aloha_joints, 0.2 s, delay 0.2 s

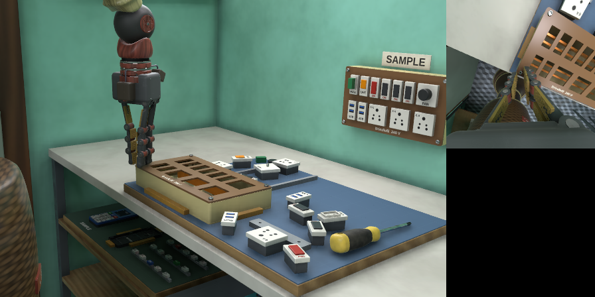R joints -36 2 39 108 0 31 164, 388 260 86, 1 1 -100, 78 -63 0, 15. Torso joints 218. Camera 304 -818 380, 24 94 -25, 97 -24 2
[-0.625, 0.028, 0.677, 1.886, 0.004, 0.535, 2.869, 0.12, 0.218]

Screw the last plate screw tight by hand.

[-0.625, 0.031, 0.679, 1.885, 0.005, 0.532, 2.868, 0.11, 0.218]
